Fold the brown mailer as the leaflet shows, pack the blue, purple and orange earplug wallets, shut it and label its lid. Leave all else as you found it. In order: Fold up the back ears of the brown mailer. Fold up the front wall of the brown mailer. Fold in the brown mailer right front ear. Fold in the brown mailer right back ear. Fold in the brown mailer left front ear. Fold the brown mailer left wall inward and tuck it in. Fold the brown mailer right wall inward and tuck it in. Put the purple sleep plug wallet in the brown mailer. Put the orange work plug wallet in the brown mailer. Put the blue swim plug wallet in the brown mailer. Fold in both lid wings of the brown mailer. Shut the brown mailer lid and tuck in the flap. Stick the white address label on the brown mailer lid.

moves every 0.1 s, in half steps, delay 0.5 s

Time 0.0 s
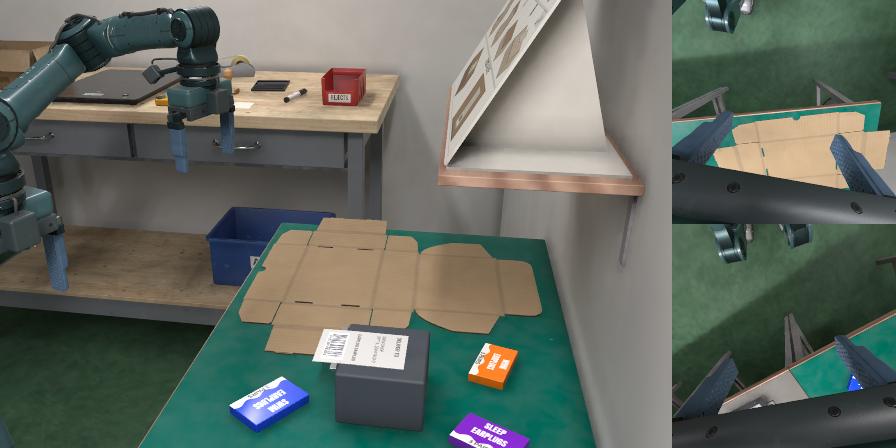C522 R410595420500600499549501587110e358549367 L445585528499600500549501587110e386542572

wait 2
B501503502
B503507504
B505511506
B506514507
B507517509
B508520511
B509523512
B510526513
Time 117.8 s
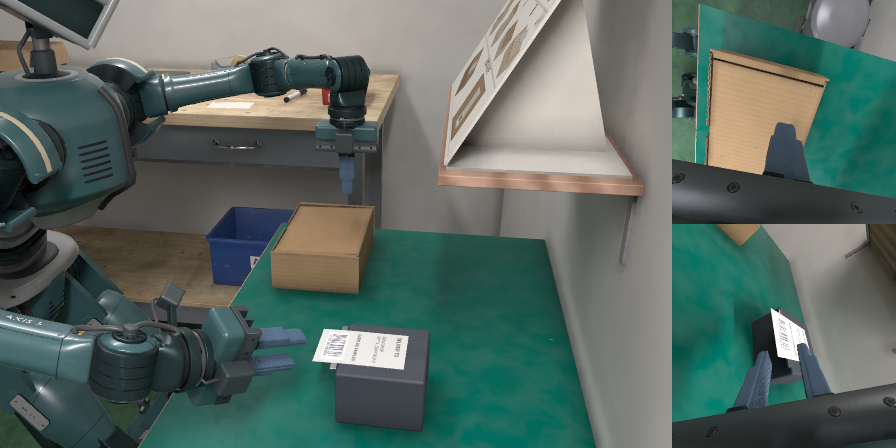C522 R488616429576529558540409493030e374583411 L505608552500600500599500484000e466565616

R506502505
R519508516
R528512525
R529512527
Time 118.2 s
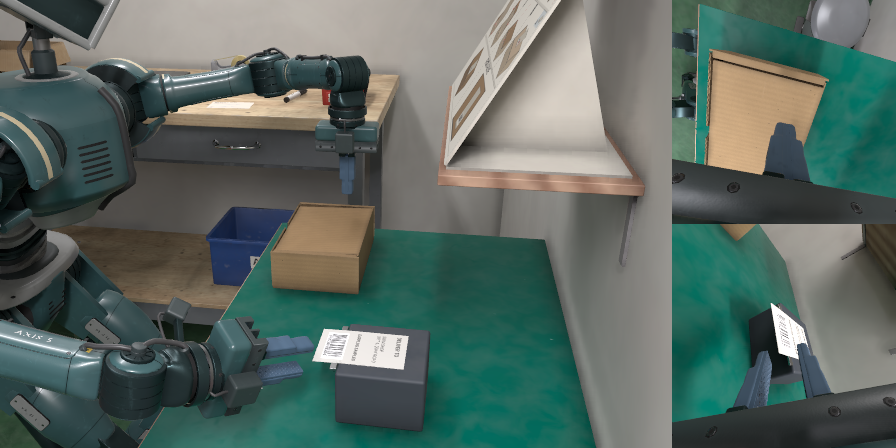C522 R490618429577527558537407493030e376585411 L505609552500600500599500484000e466565616

R523510522500500500470
R511504510
R502498501
R500492500
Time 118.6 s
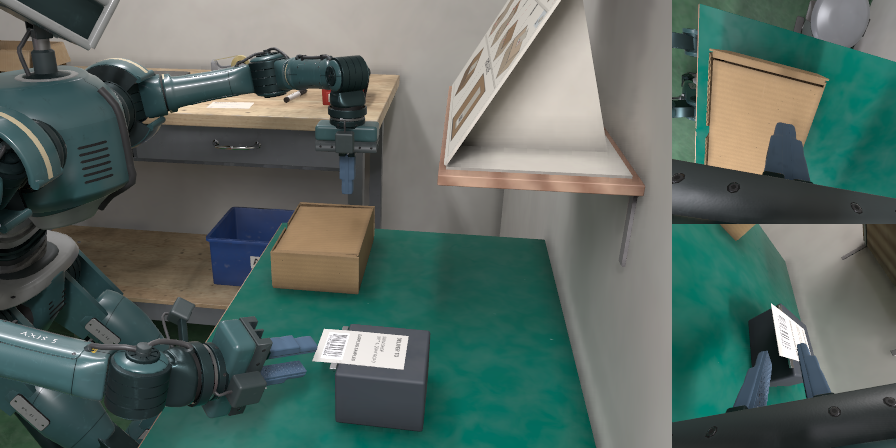C522 R491618431577527558537407493030e377587412 L505608552500600500599500484000e466565616

R499490502
R499496502
R492488503
R484452506
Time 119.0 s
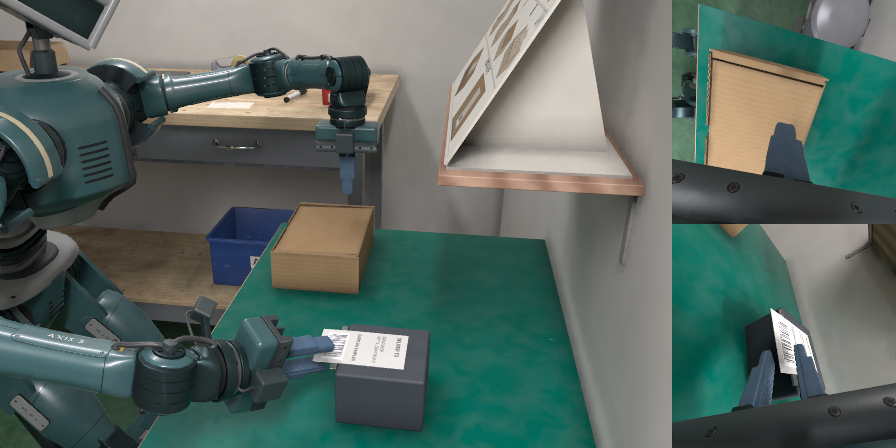C522 R496620435577527558537407493019e381589412 L505609552500600500599500484000e466565616

R476428522500498500500
R479436548499498497500
R486458571499498497500
R491474584498500495500
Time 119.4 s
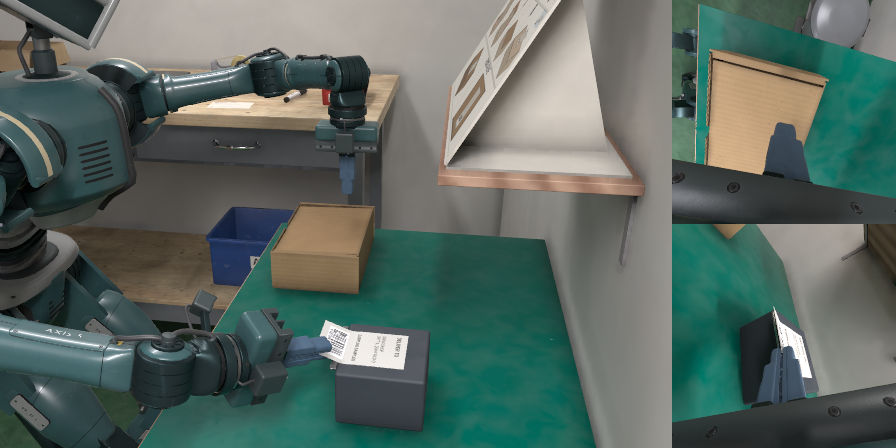C522 R496618435578526557536407493000e381589412 L505609552500600500599500484000e466565616

R491488589498500495500
R489498588500500496500
R489500588501500494500
R490502591501498494500
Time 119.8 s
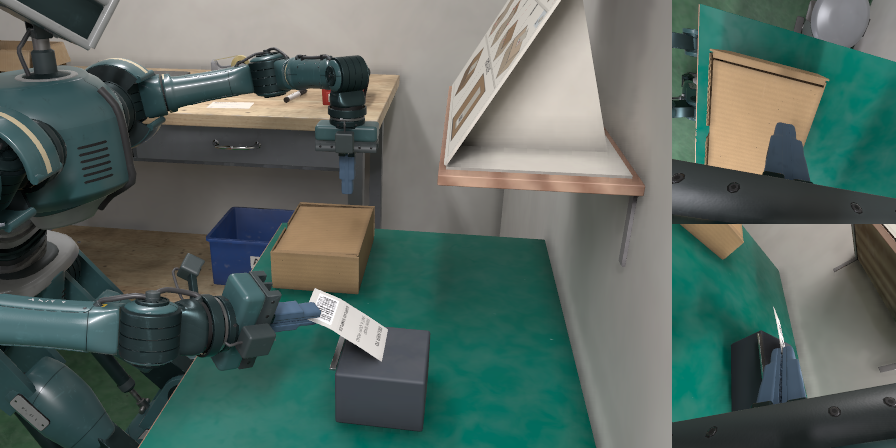C522 R493606440577526558536407493000e376583411 L505608552500600500599500484000e466565616

R492502578500498496500
R494502550499500497500
R497500530
R498500523
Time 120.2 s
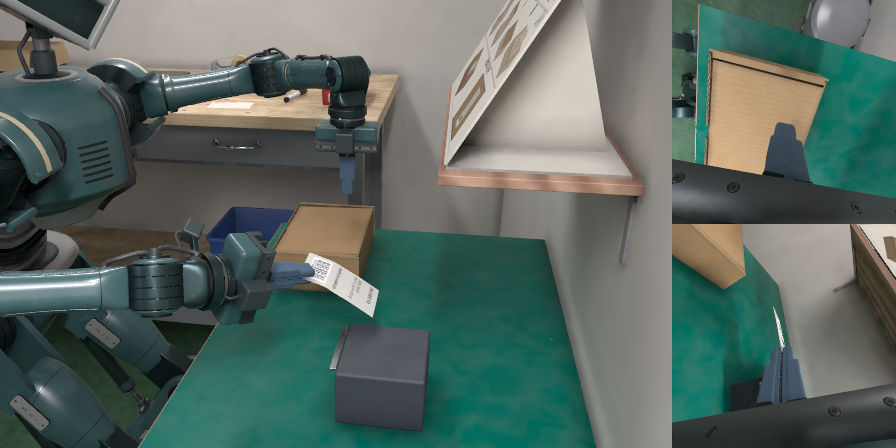C522 R491603459578524558533406494000e375582411 L505609552500600500599500484000e466565616

R498502523498500499500
R498502523499500497500
R498500523e516480499
R497500525e521468499 Le500494500
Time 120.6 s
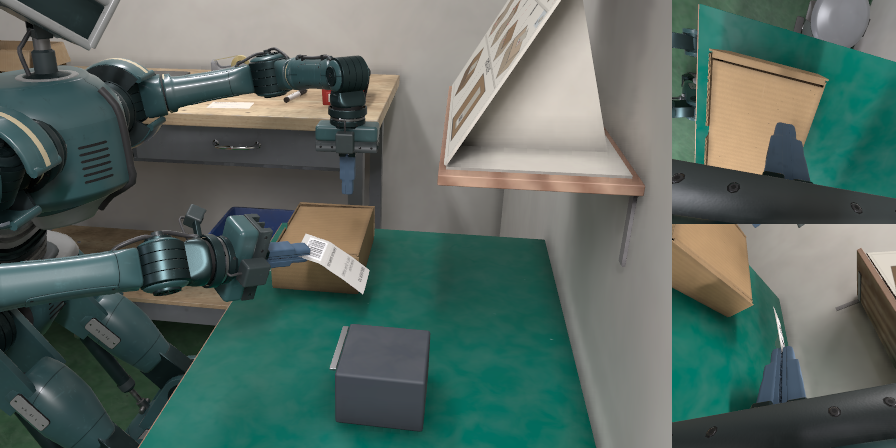C522 R489603475579521558529404495000e378583411 L505609552500600500599500484000e466565616

R498498528501498498500e523456502 Le500494500
R496502531e526452506
R496504531498500499500e530456507
R496504531e526466506
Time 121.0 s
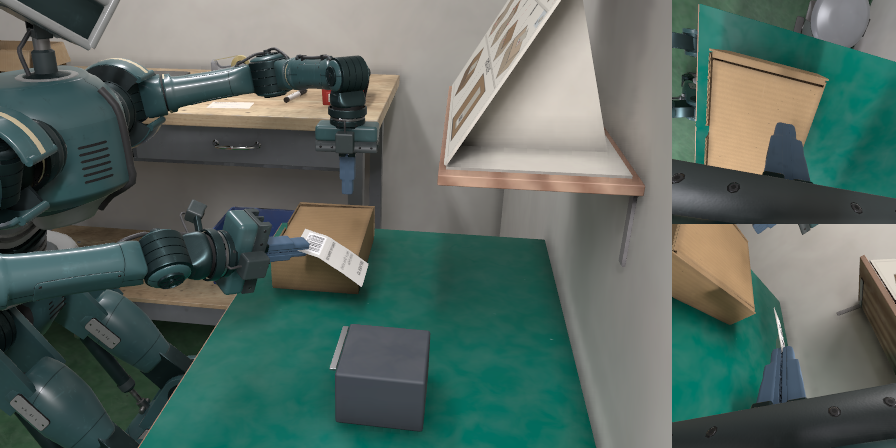C522 R489603480579520558528404495000e381581411 L505609552500600500599500484000e466565616

R496502531498500499500e527476508
R494502539499500497500e534482512
R492504563500500496500e549486514
R490502582500500496500e567490523
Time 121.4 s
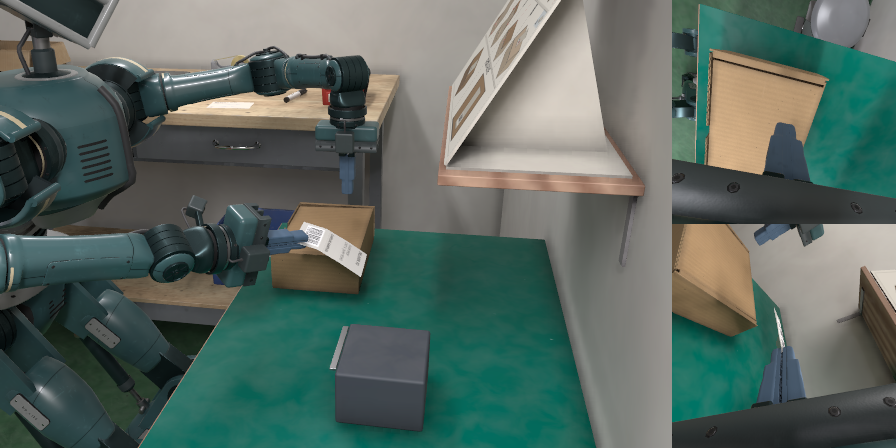C522 R488603486579518559527404495000e386572412 L505608552500600500599500484000e466564616

R488504590500500496500e577492530
R490504591498500495500e585490540
R490502591498500495500e589486551
R488500590500500496500
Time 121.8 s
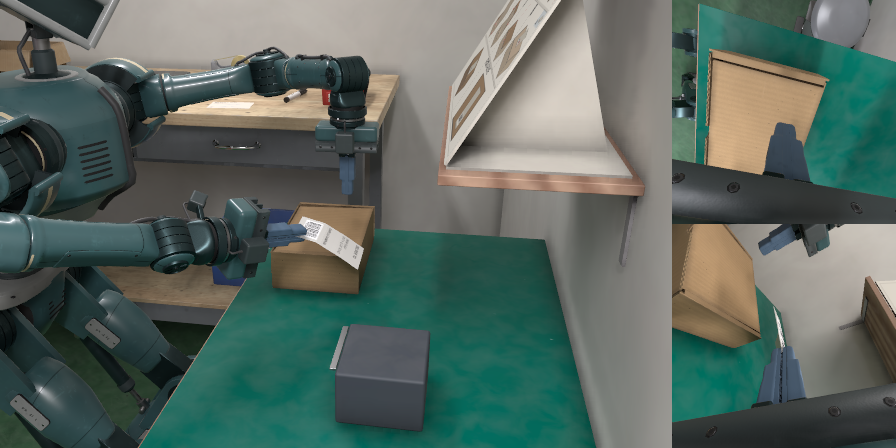C522 R487603493579518558525403496000e392567414 L505609552500600500599500484000e466565616

R489500583501500494500
R491502569500498496500
R495502538
R497500512
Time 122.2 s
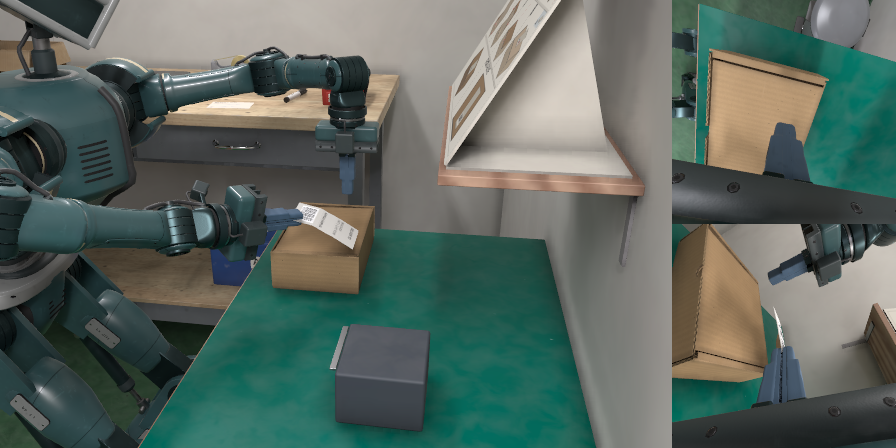C522 R485604512580515558521402497000e409564420 L505609552500600500599500484000e466565616

hold
hold
R503518499 L498518457
R503534499 L498534417500502500500
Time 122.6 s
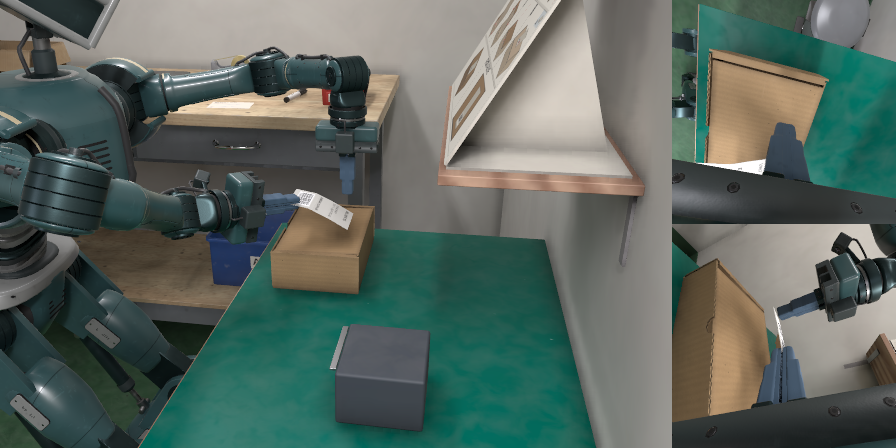C522 R483604530580513558518402497000e426563433 L505609552500600500599500484000e466565616

R504542497 L496538407
R503542499501502498500 L498530426e503506433
R502540501 L498518457501500498500
R503534499
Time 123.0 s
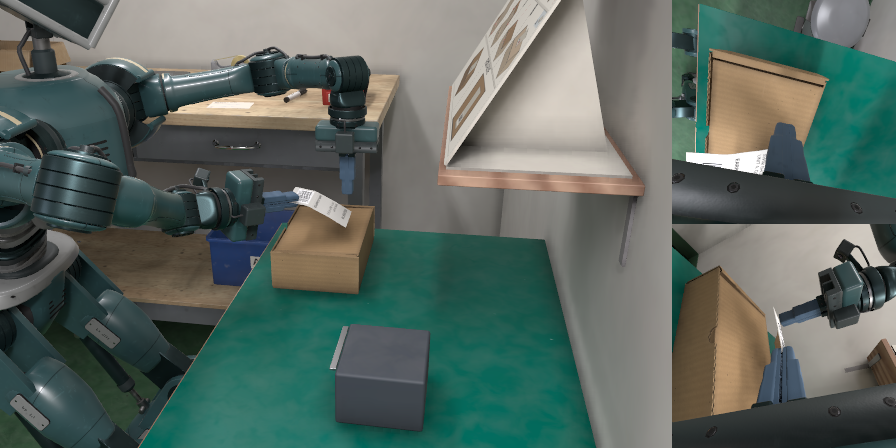C522 R483604531580513558518402497000e427563434 L505609552500600500599500484000e466564616

R500520500
R500506500
hold
hold
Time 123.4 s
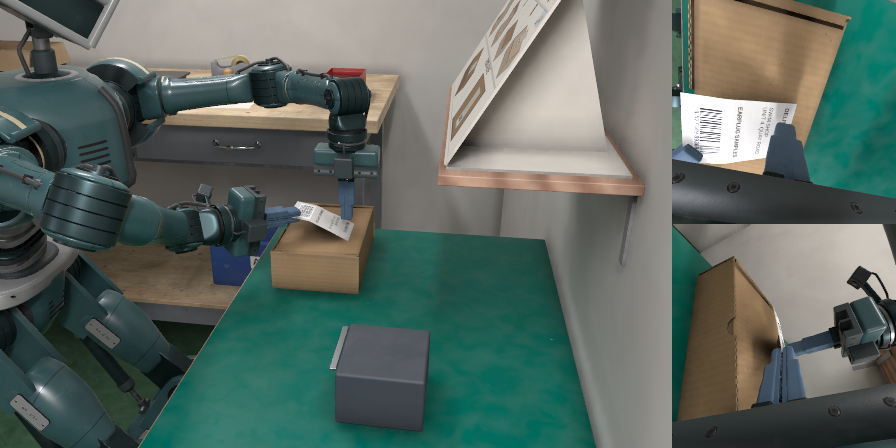C522 R483612531580512558517402497000e429570434 L505616535500600500599500483000e468567600

L500514500
L500526500
R500494500 L502528501
R500488500500500500515 L502520501
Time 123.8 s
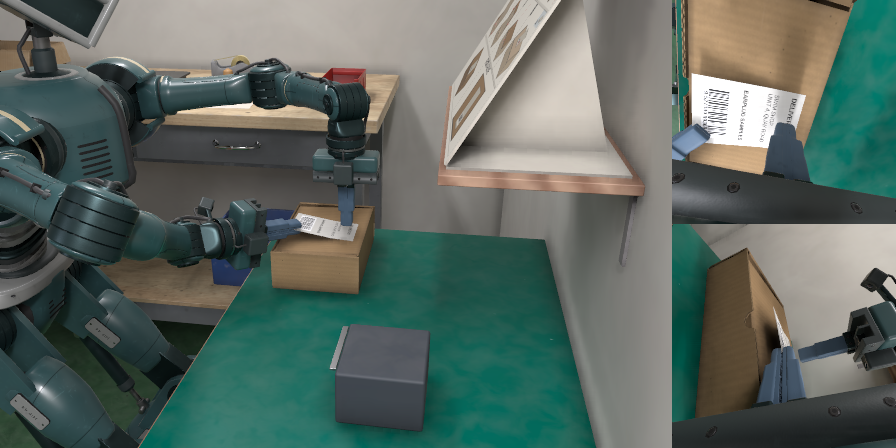C522 R483617531581512558517401497000e430573435 L505616533500600500599500483000e468567598

R500490500 L500512500
hold
hold
R500500496
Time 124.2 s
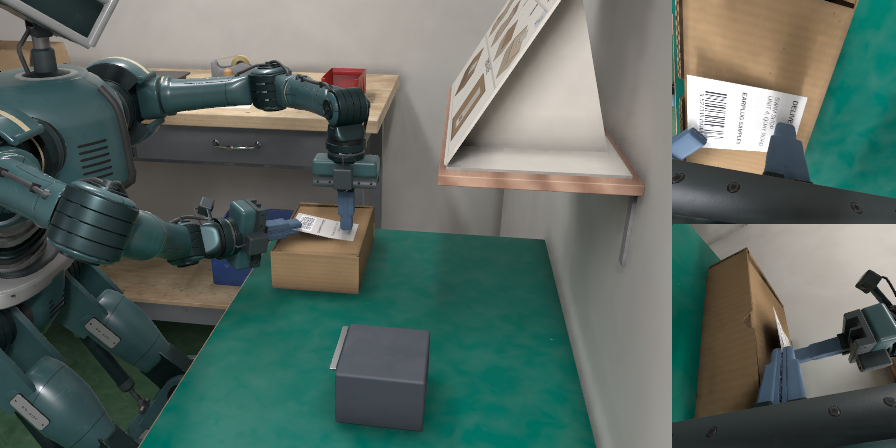C522 R484617531581512558517401497000e429573435 L504619533500600500599500483000e468569599

R495496473
R492492447
R492488434501500503500
R495486436500500504500
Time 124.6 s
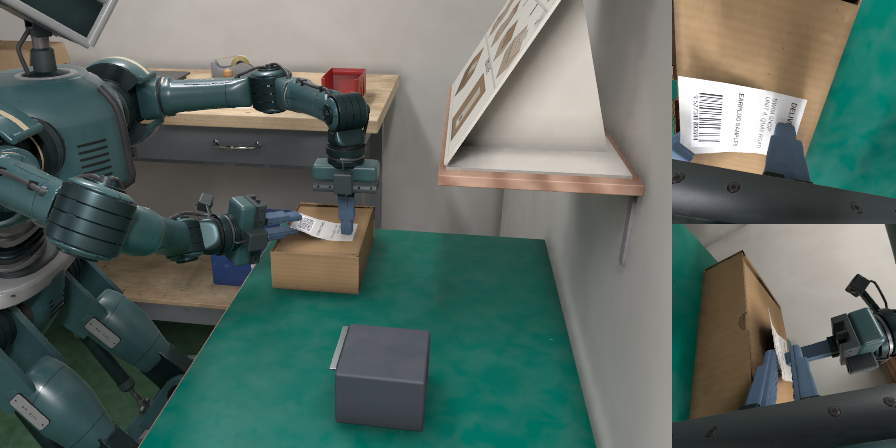C522 R483615531581512558517401497015e429572435 L505621533501600500599499483000e468569599

R501484436501498507500e422496450
R508480437502498510500e421500456 L500510500
R510478438501500512500e430490466 L500498500
R511478439501500512500 L495486502
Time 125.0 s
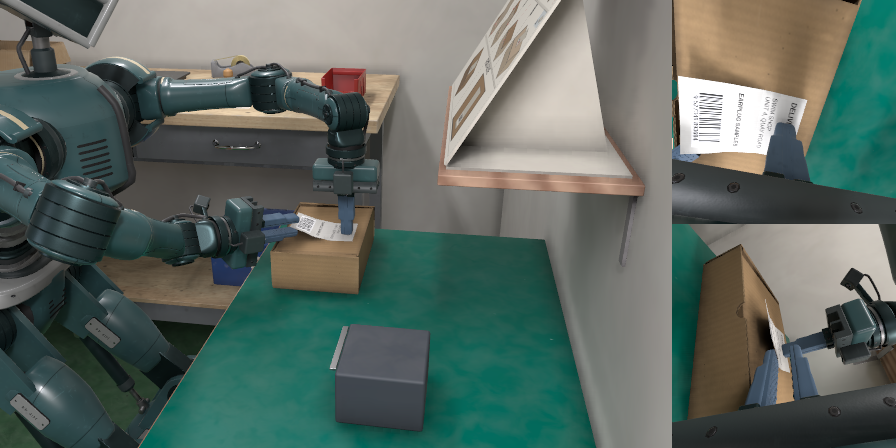C522 R482614525581512558517401497015e424571430 L505621533501600500599499483000e468569599

R510480443502500510500 L471482506
R509482449500500509500 L445490509
R506488469 L452502508
R502496490501500503500 L473512505e499498515
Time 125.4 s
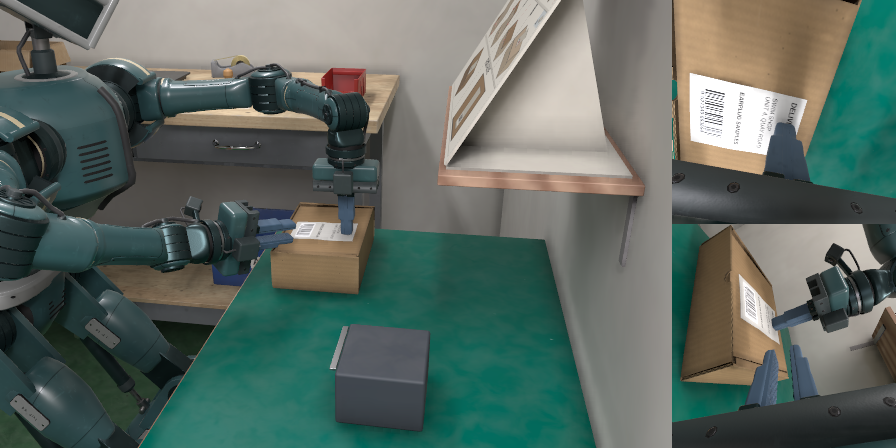C522 R482611511579516559522403496015e407570419 L505621533501600500599499483000e468570599

L488520501
L496522500
L500514500
L500510500
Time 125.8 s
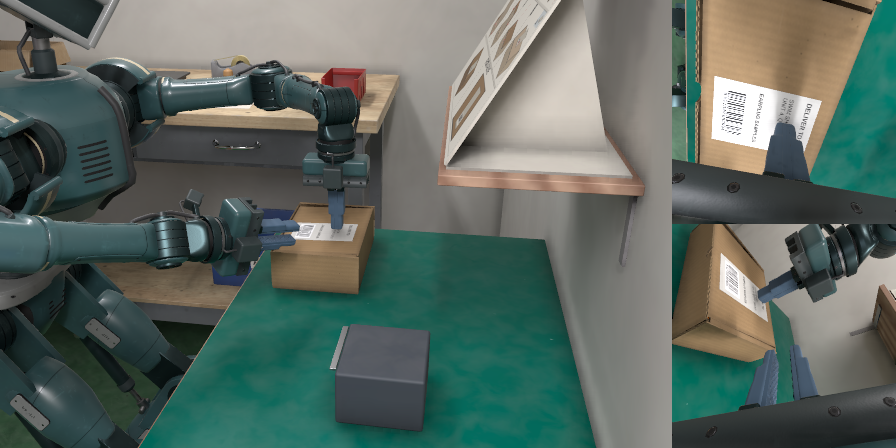C522 R484606499578521559530405495015e395568414 L498618534501600500599499483000e468569603

L500498500
L496484500
L471480504
L449488509
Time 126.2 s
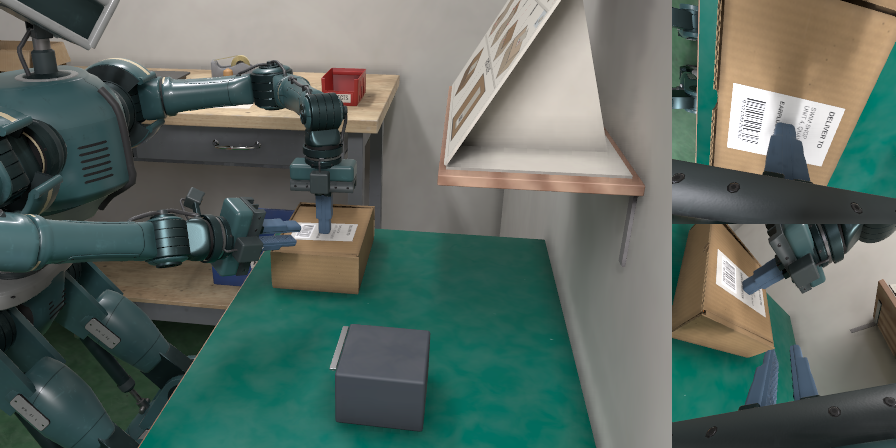C522 R484606498578522559531405495015e393568414 L495621535501600500599499483000e468569605

L456504508
L474514503
L488520501
L496522500
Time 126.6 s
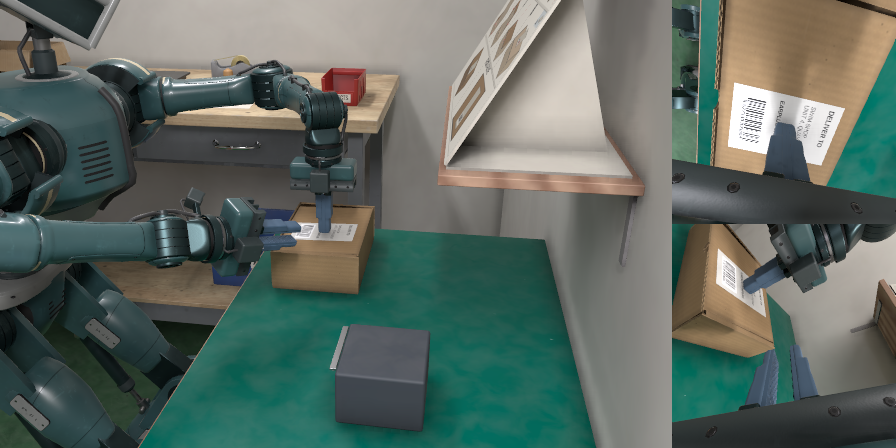C522 R484606498578522559531405495015e393568414 L494620535500600500599500483000e468569605

L500514500
hold
hold
hold
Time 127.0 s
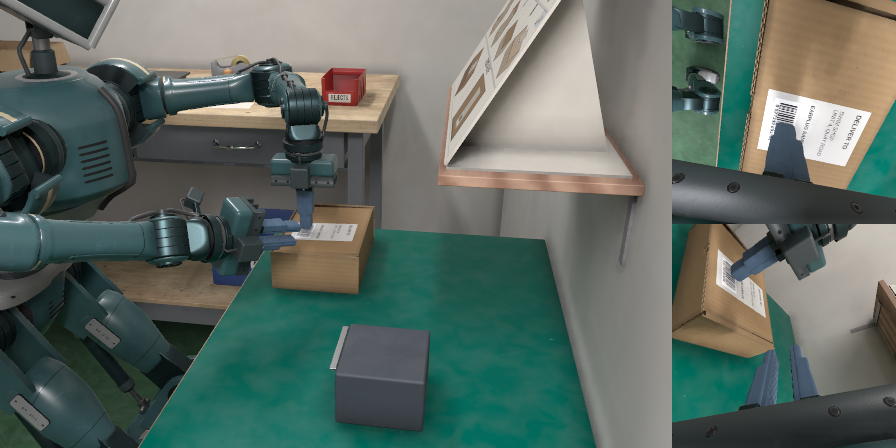C522 R484606498578522559531405495015e393568414 L486620536501600500599499483000e468569609

R500500500500500500540 L504472515500500500540
R500500500500500500540 L510436536499500497540e493462530
R500498500500500500540 L517436566497500492540
R500500500500500500534 L523462591499500488540
L528478604499500488540
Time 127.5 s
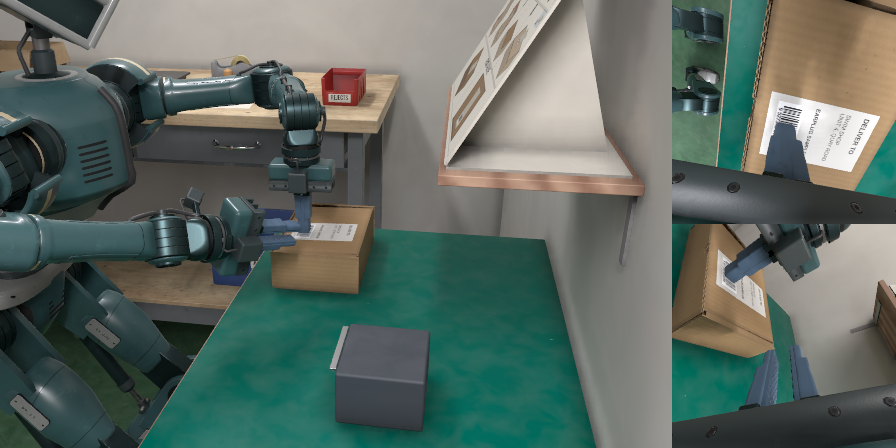C522 R484606498578522559531405495015e393568414 L485621536501600500599499483000e468570609

L528478604497500488540
L526478603498500486540e460496589
L527478601500500487534e453492584
L525480596499500488500
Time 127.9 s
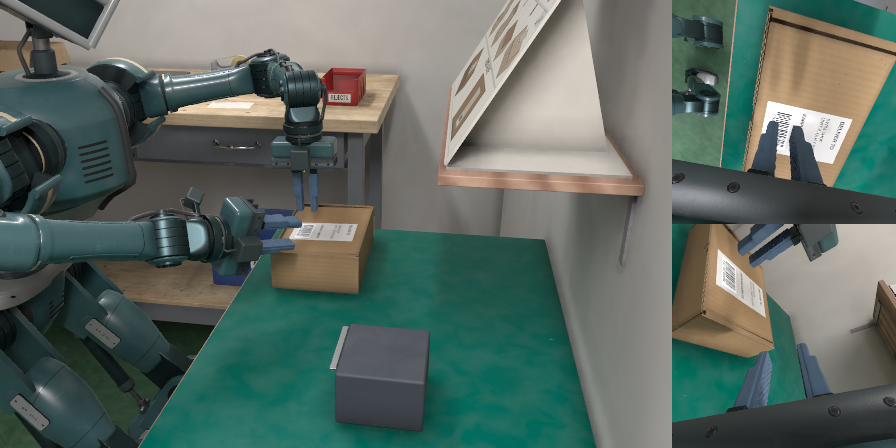C522 R484606498578522559531405495035e393568414 L487612544504600499599496483019e466565617

L521482581498500490500
L513488548
L504496515501500498500
hold
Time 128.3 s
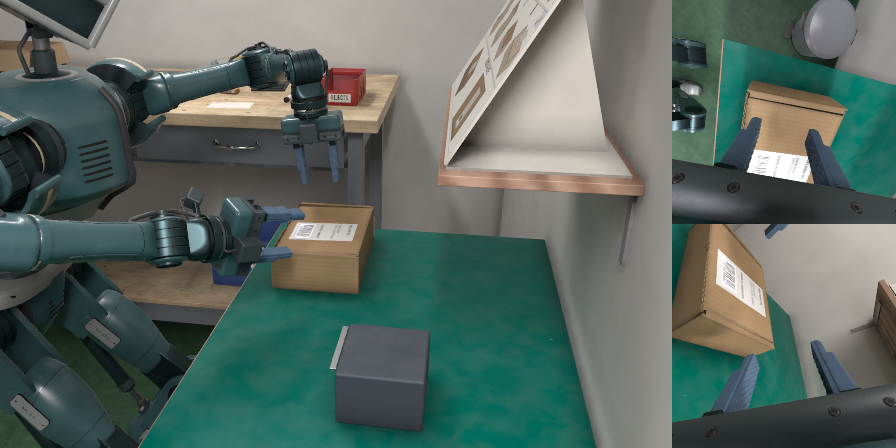C522 R484606498578522559531405495060e393568414 L493607566513599497598486483055e459564637

hold
hold
hold
hold
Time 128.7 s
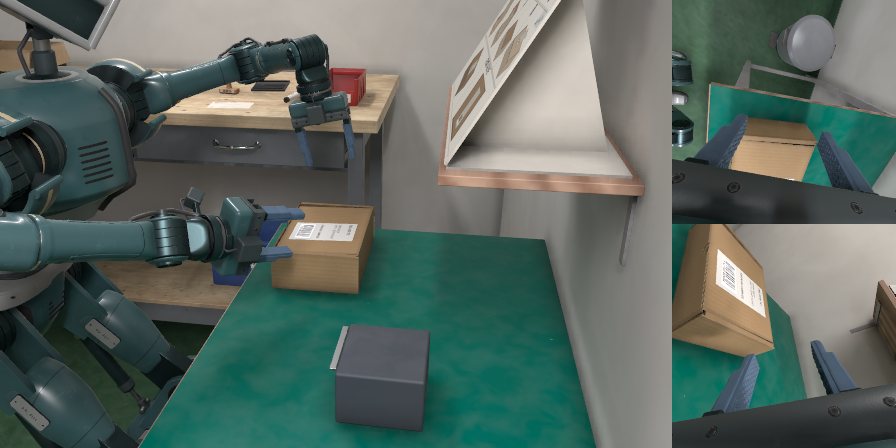C522 R484606498578522559531405495060e393568414 L498603583520598496596479484080e451565650

hold
hold
hold
hold
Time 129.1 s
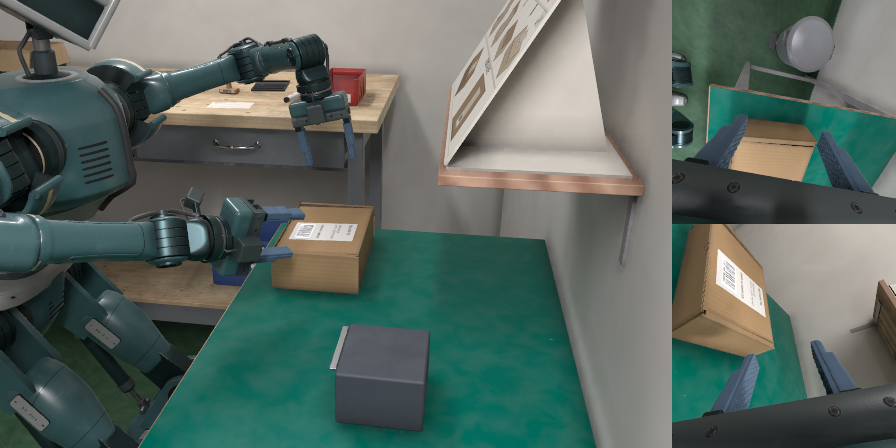C522 R484606498578522559531405495060e393568414 L498603583520598497596479483080e451565650

hold
hold
hold
hold
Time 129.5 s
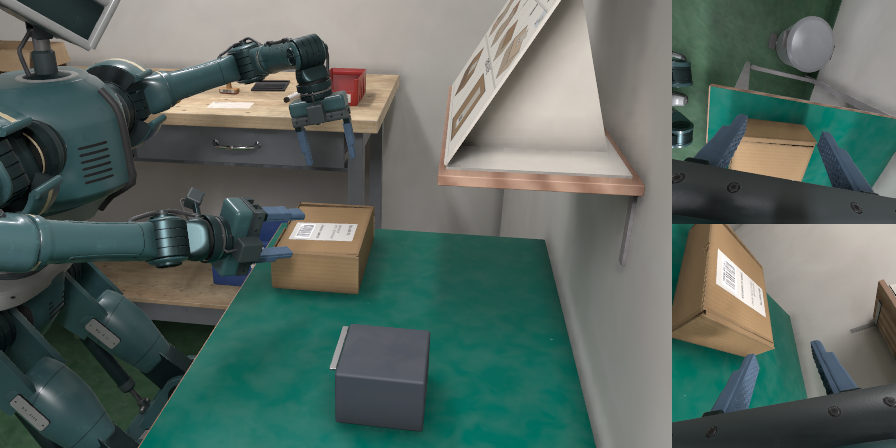C522 R484606498578522559531405495060e393568414 L498603583520598497596479484080e451565650

hold
hold
hold
hold
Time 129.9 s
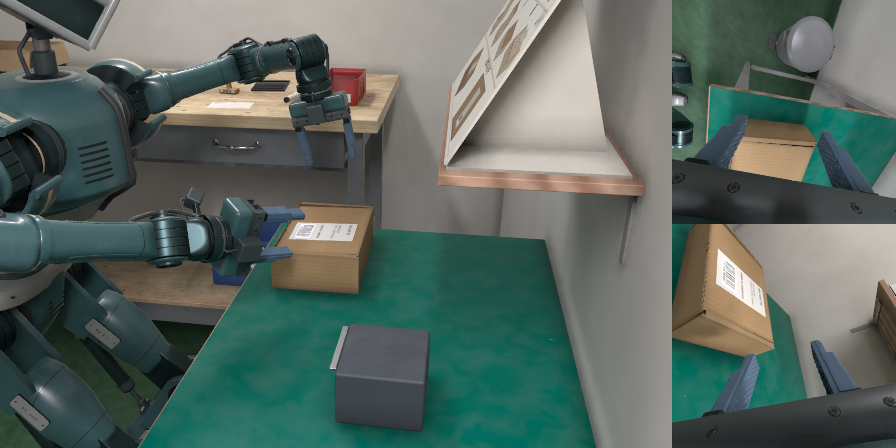C522 R484606498578522559531405495060e393568414 L498603583520598497596479484080e451565650

done
